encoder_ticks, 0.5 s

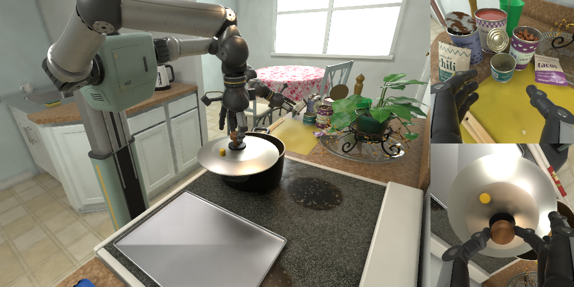R joints 120 18 -121 80 -74 31 18, 611 -141 237, 1 0 -100, -65 76 -1, 33, tips 0 -26 144, 23 82 144, 0 25 146, -23 78 145. L joints 93 70 -124 94 -14 -40 -147, 677 547 85, 75 37 -55, 45 -90 0, 81, tips 0 51 145, 23 -48 147, 0 -48 147, -23 -49 147. Torso joints 833. Base. Camera 850 -762 550, -40 80 -45, 91 42 -6
3418,2250,668,2958,1204,2405,2254,33,0,-26,144,23,82,144,0,25,146,-23,78,145,3104,2839,639,3113,1890,1588,370,81,0,51,145,23,-48,147,0,-48,147,-23,-49,147,833,0,0,2048

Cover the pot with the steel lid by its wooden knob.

3404,2092,678,2880,1237,2449,2353,18,0,-3,136,23,81,144,0,-10,130,-23,78,145,3104,2839,639,3115,1889,1586,370,82,0,51,145,23,-48,147,0,-49,147,-23,-48,147,834,0,0,2048
